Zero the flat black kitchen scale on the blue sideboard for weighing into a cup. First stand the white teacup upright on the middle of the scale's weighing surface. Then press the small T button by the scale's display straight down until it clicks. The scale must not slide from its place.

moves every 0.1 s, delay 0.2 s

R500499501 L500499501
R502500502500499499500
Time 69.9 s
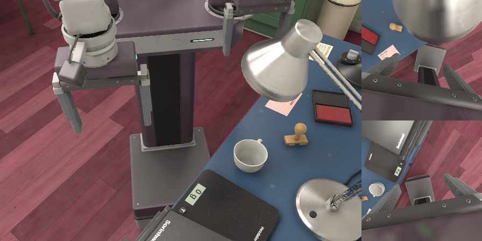C548 R471609341500600500401500486110e455536403 L542614402500600500401500486110e536519460

R504502503500496498500
R509505505500492496500
R514507507501488494500
R519509509501485492500
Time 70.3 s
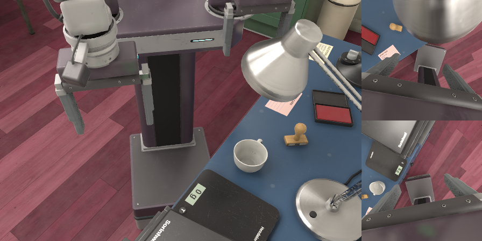C548 R473610342503600500402503480110e455535403 L542614402500600500401500486110e536519460

R521511510500484491500
R521512510500484491500
R522512511499484491500
R523512511499484491500
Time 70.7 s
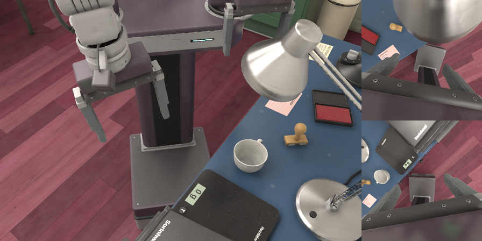C548 R482615346515599503410515458110e455535404 L542614402500600500401500486110e536519460

R523513511498484490500
R524514512498484490500
R524514512497483491500
R525515512497483491500
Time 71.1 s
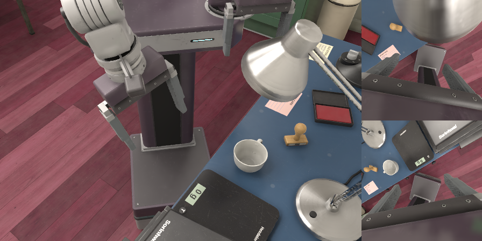C548 R490620349526596505424524440110e456535404 L542614402500600500401500486110e536519460

R526517512496484491500
R527518513496484491500
R527518513495484491500
R527520513494484492500
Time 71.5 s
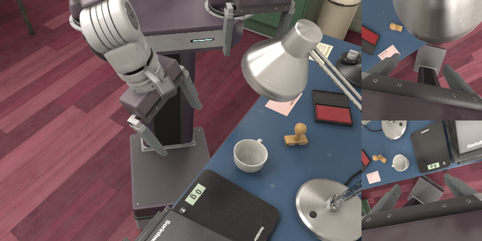C548 R503628355537592509447529420110e459537403 L542614402500600500401500486110e536519460

R528521514494484493500
R529522514493484493500
R529524514492484493500
R529526515492484494500
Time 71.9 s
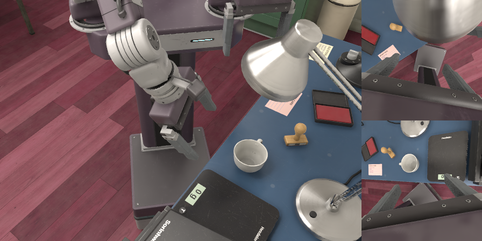C548 R516638360545589510471525408110e464540401 L542614402500600500401500486110e536519460

R529527515492484495500
R530529514491484496500
R530530514490484496500
R529531514491485497500
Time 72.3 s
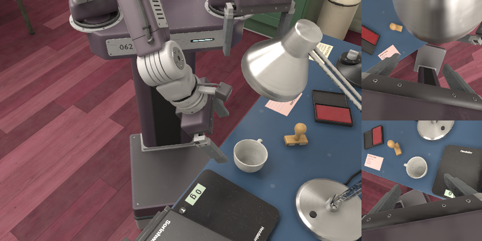C548 R529650366548587511496515401110e472547399 L542614402500600500401500486110e536519460

R527531514491486497500
R522526511493489498500
R515518507495493499500
R508509504497496499500
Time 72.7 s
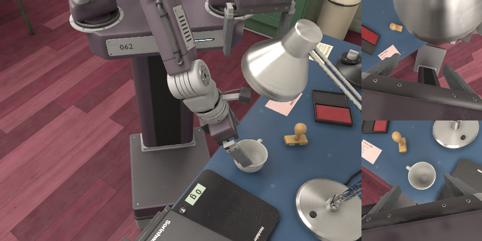C548 R540663372549587511517503401110e481556398 L542614402500600500401500486110e536519460

hold
hold
hold
hold
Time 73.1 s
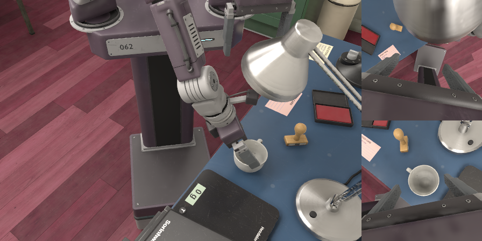C548 R542666372549587510521500402110e483558398 L542614402500600500401500486110e536519460

hold
R499499501
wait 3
R502505501
R506513501
R510521502
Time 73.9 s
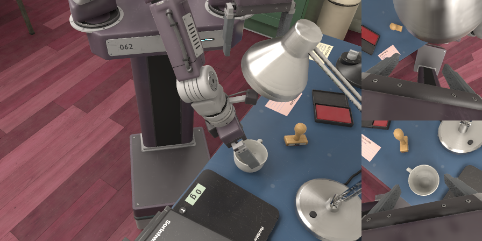C548 R543667373549587510520500402110e484559398 L542614402500600500401500486110e536519460

R512524502
R511522502
R509517502
R506511501
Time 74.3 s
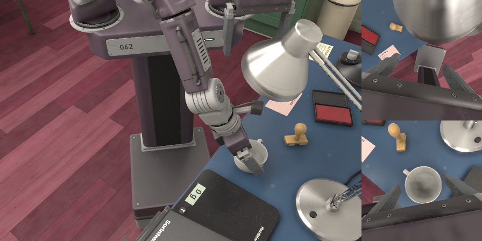C548 R548676373549587510521500402110e488568396 L542614402500600500401500486110e536519460

R503506501500500500460
R501502501500500500460
R500501501500500499460
R500500501500500499460
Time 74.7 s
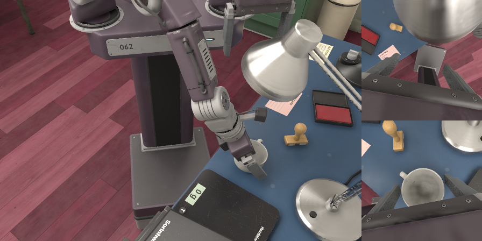C548 R550680373548587511521500402101e489572396 L542614402500600500401500486110e536519460

R499500500499500500490
R499500500500500500490
R499500500500500500490
hold
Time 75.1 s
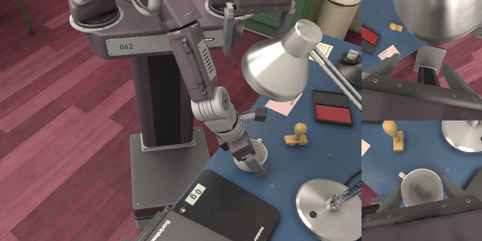C548 R550680373549587511521500402087e489572396 L542614402500600500401500486110e536519460

hold
R499494501
R499486499499501499500
R496475494499504499500
R490469486499507499500
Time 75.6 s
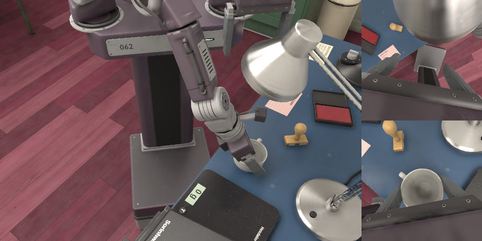C548 R550679373549587510520500402087e489569397 L542614402500600500401500486110e536519460

R484476476500511500500
R479487467501515501500
R478495461501516501500
R480497456501516500500
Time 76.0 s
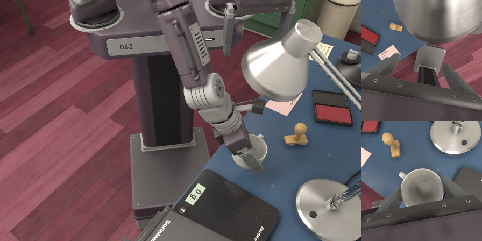C548 R545669365550586503507499400087e483562396 L542614402500600500401500486110e536519460

R483499454500515500500
R486501453499514500500
R490503456499511500500
R493505462499509500500
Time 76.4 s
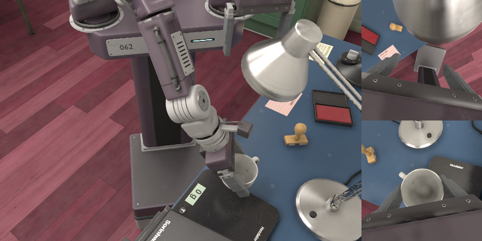C548 R537668349550587494487501401087e479564391 L542614402500600500401500486110e536519460

R496507475499506500500
R499508488499503500500
R500505497
hold
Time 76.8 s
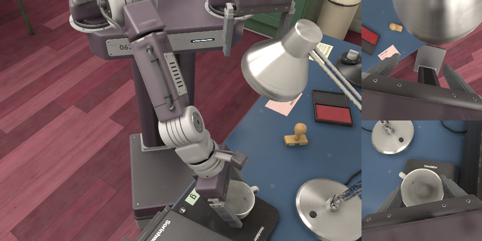C548 R534671332548587487474501404087e477575386 L542614402500600500401500486110e536519460

hold
hold
R499503501
R499506501
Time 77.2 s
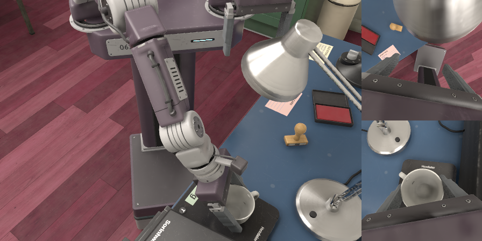C548 R534672332548587487473500404087e477575386 L542614402500600500401500486110e536519460

R499506500
R500504500
R499503501
R499501501500500500523
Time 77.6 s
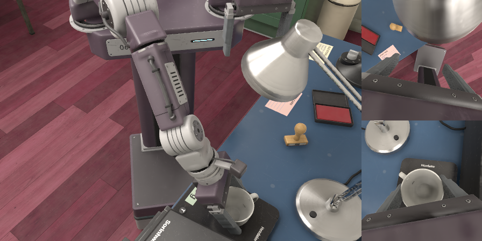C548 R534675332548587487473500404087e477578386 L542614402500600500401500486110e536519460

R499500501
hold
hold
hold
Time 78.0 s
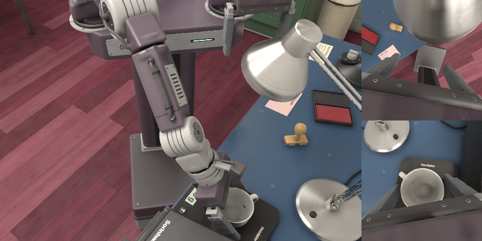C548 R534676332548587487473500404110e477578386 L542614402500600500401500486110e536519460

hold
hold
R496492502500501500500
R492485503501502501500
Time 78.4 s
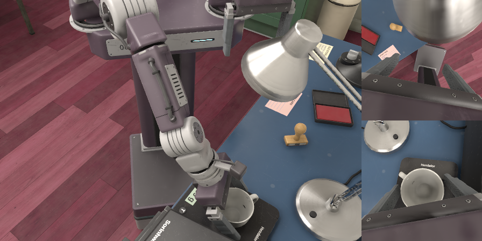C548 R534676332548587487473500404110e477578386 L542614402500600500401500486110e536519460

R486475504501504501500
R480468506502506502500
R476465509503509503500
R474468511503511505500
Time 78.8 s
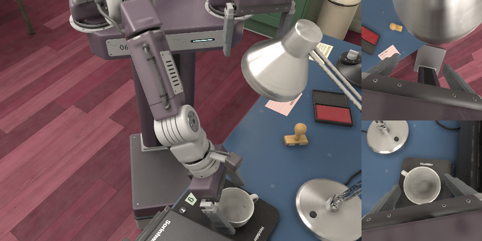C548 R529666333546588485467501405110e474567388 L542614402500600500401500486110e536519460

R475476511503512505500
R477484511503513505460
R479489511503514506460
R481493511503514505460
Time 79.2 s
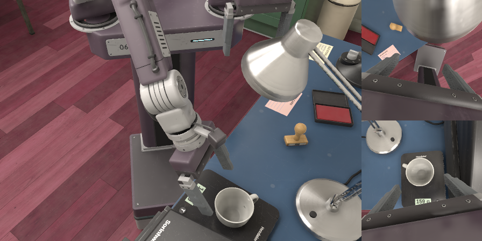C548 R520656337539590482453502412110e471555392 L542614402500600500401500486110e536519460

R482497509503514504460
R482501507502514504460
R483506505502514504460
R485510502501513503470
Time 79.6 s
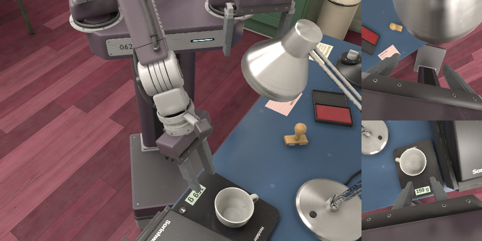C548 R511654341527594478434502425030e470547397 L542614402500600500401500486110e536519460

R487517499501512503500
R488523496502512503500
R491527493501511502500
R493529491501509501500
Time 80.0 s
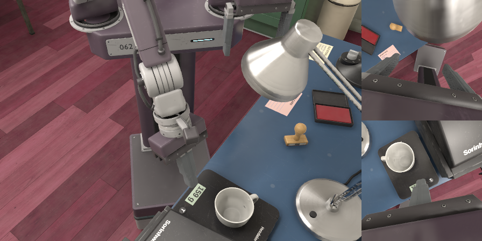C548 R505662341519595476421500439000e471550395 L542614402500600500401500486110e536519460

R495530491500508501500 L499500501
R496528491500507500500
R497522493500505500500
R497515495499503500500
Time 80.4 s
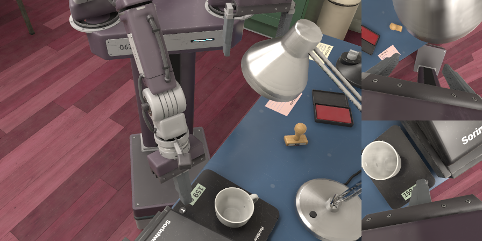C548 R503675336515596475414500449000e474561390 L542614402500600500401500486110e536519460

R498507498499502500500
hold
hold
R500502501
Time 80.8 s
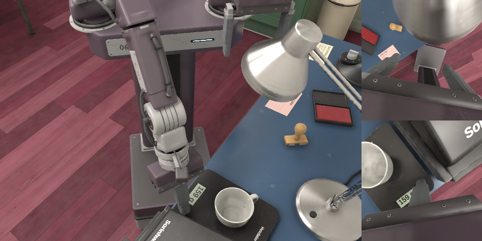C548 R502679335514596474412500452000e474564388 L542614402500600500401500486110e536519460

R500506501
R500508500
R500508500
R500508501
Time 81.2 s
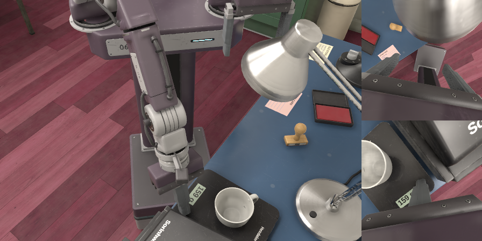C548 R503681335514596474412500452000e474566388 L542614402500600500401500486110e536519460

R499510502
R499513502
R499515502
R499516502
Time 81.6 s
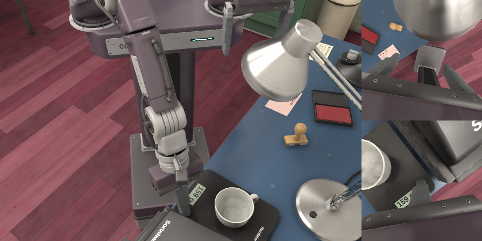C548 R503682335514595473412499452000e475567387 L542613403500600500401500486110e536519460

hold
hold
R499508502
R499498502
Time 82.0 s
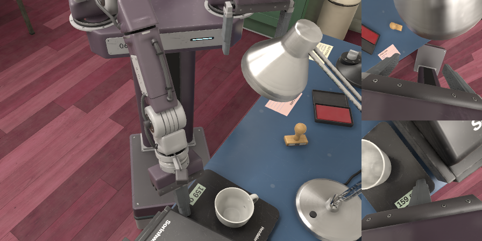C548 R503682335514595473412499452000e475568387 L542614403500600500401500486110e536519460

R499480503
R498461505501500500500
R495452512
R492452520500500500540
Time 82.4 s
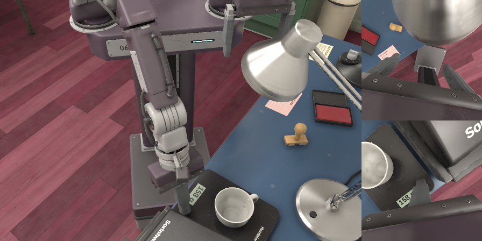C548 R502674335514596475412500452000e473560390 L542614402500600500401500486110e536519460

R490459527500500500540
R488467530500500500540
R490477525501500500540
R493486518501500500540
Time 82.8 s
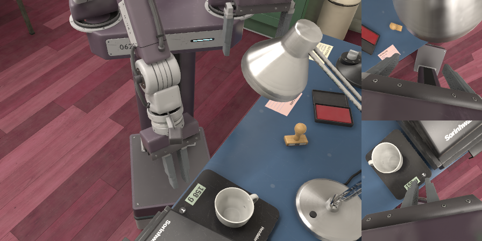C548 R499657345514595474412500452040e469543400 L542614402500600500401500486110e536519460

R496494510501500500540
R499498504500500501530
hold
R500500500500500500500
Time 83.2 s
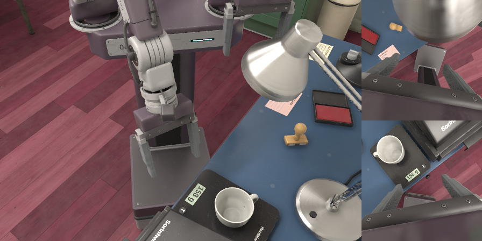C548 R497653350514596474412500452110e467539404 L542614402500600500401500486110e536519460

hold
hold
R499499501
hold
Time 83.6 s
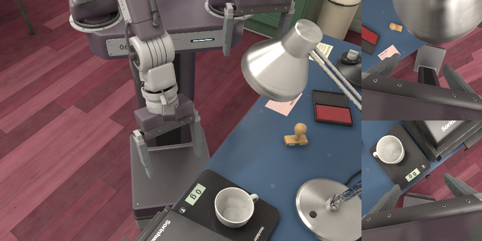C548 R497653350514596474412500452110e467539404 L542614402500600500401500486110e536519460

hold
hold
hold
hold
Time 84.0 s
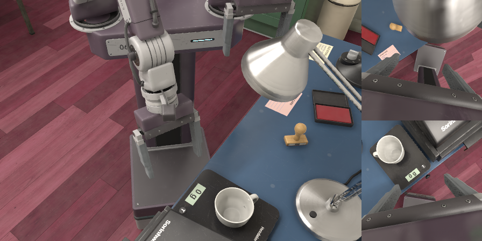C548 R497653350514596474412500452110e467539404 L542614402500600500401500486110e536519460

hold
hold
hold
hold
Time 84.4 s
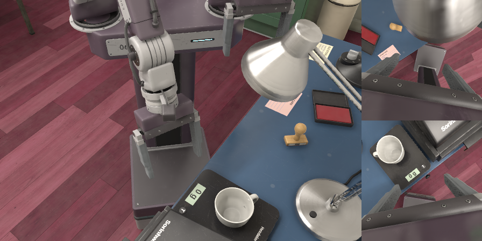C548 R497653350514596474412500452110e467539404 L542614402500600500401500486110e536519460

done
